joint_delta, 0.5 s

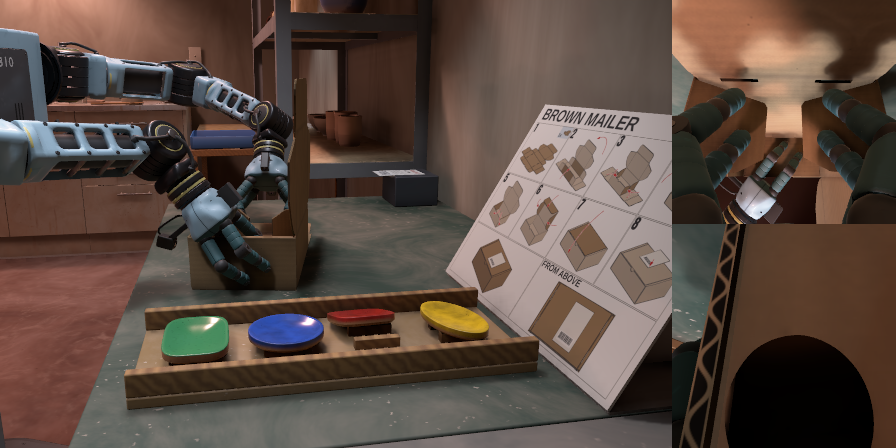R joints 74 25 -90 96 39 -68 -20, 578 -21 32, 61 11 -78, -19 98 -1, 4, tips 18 -12 126, 19 8 125, -19 8 126, -19 -10 129. L joints 83 64 -98 98 -63 51 34, 507 197 44, 15 -60 -79, 97 24 0, 55, tips 19 36 131, 19 -36 131, -19 -36 131, -19 36 131. Torso joints 583. Base. Camera 909 -804 306, -25 94 -24, 97 26 0

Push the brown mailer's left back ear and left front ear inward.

R494504495506478511512496t500509496i500481488m500470477r500538470 L507456500496432438533501t500500500i500500500m500499500r500501500 B500500500
